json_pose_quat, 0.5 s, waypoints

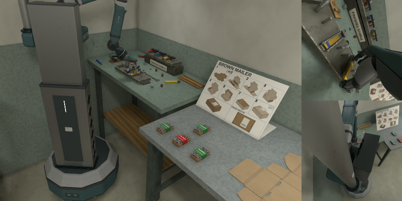R 120 -399 900, -34 -29 -90, 65 -76 0, 43, tips 15 8 124, 15 87 125, 6 45 62. Base. Camera -1365 -533 1536, 87 1 -50, 3 -100 4
{"arm": {"position": [0.120, -0.399, 0.900], "rotation": [0.080, 0.915, 0.335, -0.213], "gripper": 0.043, "thumb": [0.015, 0.008, 0.124], "index": [0.015, 0.087, 0.125], "middle": [0.006, 0.045, 0.062]}, "base": [0.000, 0.000, 0.000]}

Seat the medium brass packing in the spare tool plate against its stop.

{"arm": {"position": [0.119, -0.400, 0.895], "rotation": [0.078, 0.913, 0.337, -0.214], "gripper": 0.029, "thumb": [0.015, 0.022, 0.124], "index": [0.016, 0.074, 0.125]}}
